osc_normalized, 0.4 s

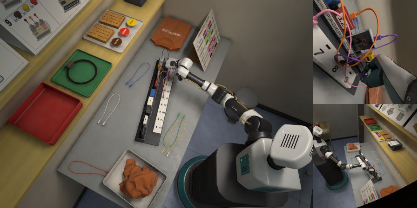R 481 -746 101, -2 -52 -85, 100 -7 2, 0, tips 14 37 124, 16 55 125, 7 45 63, -11 43 56, -22 42 51. Base. Camera 495 220 1352, 4 -45 -89, -99 -12 2

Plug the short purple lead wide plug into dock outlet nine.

[0.000, 0.000, 0.000, 0.000, 0.000, 0.000, 1.00, 0.000, 0.000, 0.000, 0.000, 0.000, 0.000, 0.000, 0.000, 0.000, 0.000, 0.000, 0.000, 0.000, 0.000, 0.000, 0.000, 0.000, 0.000]
